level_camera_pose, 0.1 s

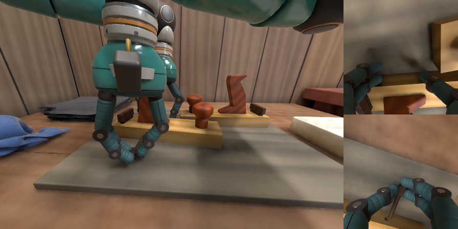R -60 116 160, -8 100 -3, -95 -9 -30, 4, tips 0 -12 145, 12 8 145, -12 11 147. L -35 114 311, -4 98 -19, 95 -2 -33, 60, tips 0 39 145, 12 -38 147, -12 -38 146. Base. Head -5 20. Camera 156, 0 34 94, 100 0 0
R485529290492600497405491470004t500500500i500500500m500500500 L491528328496598481595498467060t500500500i500500500m500500500 B500500500 E500500

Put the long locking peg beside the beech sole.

R485529290491600497404490475000t500507497i500496499m500492497 L491528327496598481595498467060
